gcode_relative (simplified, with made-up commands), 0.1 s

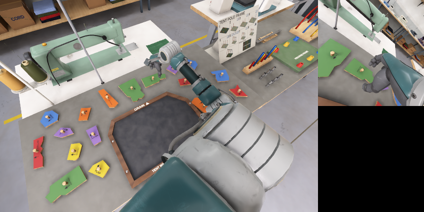R 527 -443 112, 0 0 -100, 97 -25 0, 63, tips 15 7 124, 24 83 125, 6 87 125, -10 40 66, -21 39 60. Base. Head -44 59. Camera 100 -53 696, 36 -35 -86, -70 -72 0

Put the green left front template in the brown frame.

G91 G1 X10.4 Y-2.1 Z-11.8 A0.1 B0.1 C0.0 S41.7
M100 (thumb) 0.0 3.5 0.0
M100 (index) -0.1 -3.7 0.1
M100 (middle) 0.0 -4.0 0.0
